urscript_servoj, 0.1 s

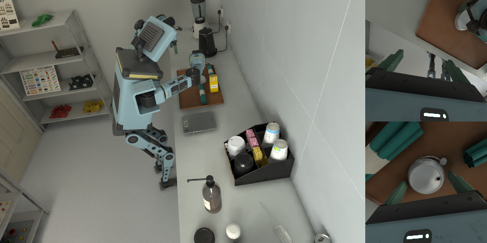R joints 110 -11 -91 59 -92 88 104, 511 117 26, 0 0 -100, -57 -82 0, 105. L joints 151 61 -99 119 118 -101 60, 380 282 247, 0 -1 -100, 1 -100 1, 110. Torso joints 434. Base. Camera 2 -1464 1165, 13 71 -69, 94 -32 -15
servoj([1.9208, -0.1877, -1.5941, 1.0240, -1.6111, 1.5306, 1.8228]) # right
rq_move(12) # right
servoj([2.6367, 1.0613, -1.7298, 2.0824, 2.0573, -1.7697, 1.0555]) # left
rq_move(1) # left
set_torso([0.434])
set_base([0.000, 0.000, 0.0000])

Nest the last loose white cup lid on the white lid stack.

servoj([1.9095, -0.1891, -1.6012, 1.0205, -1.6186, 1.5201, 1.8214]) # right
set_base([0.000, 0.000, -0.0001])
